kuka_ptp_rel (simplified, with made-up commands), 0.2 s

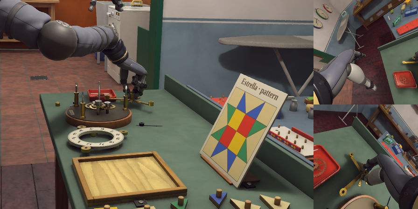R joints 56 47 -69 94 39 -62 53, 615 -246 846, 0 0 -100, 100 -3 0, 7, tips 14 36 124, 24 57 125, 5 58 125, -10 41 57, -22 41 52. L joints 84 6 -61 77 43 -98 57, 631 -25 1109, 0 0 -100, -100 0 0, 96, tips 15 12 123, 21 -106 124, 4 -106 125, -13 -107 122, -28 -104 102. Torso joints 694. Base. Camera -137 -1465 1230, 55 79 -28, 83 -56 5

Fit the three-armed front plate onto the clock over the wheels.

R: GRIP(0.0)
R: SET_thumb({thumb_x 0.3, thumb_y -0.5, thumb_z 0.9})
R: SET_index({index_x -0.6, index_y -1.1, index_z -0.3})
R: SET_ring({ring_x 0.1, ring_y 0.9, ring_z -1.2})
